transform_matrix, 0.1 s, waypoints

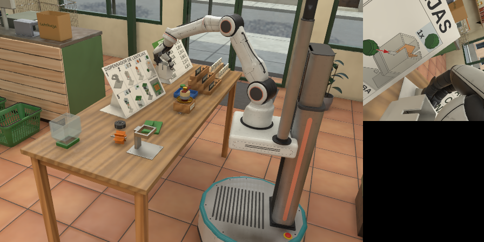R 669 -437 157, -23 -41 -88, 87 -50 1, 70, tips 22 19 177, 34 110 178, 9 110 178, -14 61 79, -31 60 72. Base. Camera 149 1559 851, 17 -86 -47, -97 -22 4
matrix: 0.441 0.868 -0.228 0.669 0.765 -0.497 -0.411 -0.437 -0.470 0.007 -0.883 0.157; gripper: 0.070; thumb: 0.022 0.019 0.177; index: 0.034 0.110 0.178; middle: 0.009 0.110 0.178; ring: -0.014 0.061 0.079; little: -0.031 0.060 0.072
base: 0.000 0.000 0.000

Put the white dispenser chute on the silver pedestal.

matrix: 0.441 0.870 -0.222 0.657 0.767 -0.494 -0.409 -0.424 -0.465 0.010 -0.885 0.183; gripper: 0.056; thumb: 0.023 0.046 0.173; index: 0.032 0.096 0.176; middle: 0.009 0.097 0.175; ring: -0.014 0.062 0.079; little: -0.030 0.059 0.073
